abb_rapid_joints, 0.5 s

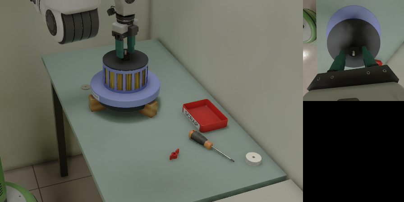R joints -137 91 107 91 -91 -73 71, 321 489 232, 0 0 -100, 42 91 0, 52. Torso joints 508. Base. Camera 760 -981 998, -18 82 -54, 97 24 3
MoveAbsJ [-136.9,90.7,107.1,90.8,-90.7,-72.7,71.2], vmax, fine, tool0;
g_MoveTo 51.6;
Set_torso [507.5];
Set_base [0.0,0.0,0.0];

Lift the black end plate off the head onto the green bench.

MoveAbsJ [-136.6,88.9,108.6,89.7,-89.2,-71.2,71.4], vmax, fine, tool0;
Set_torso [513.0];
Set_base [0.3,0.0,0.0];
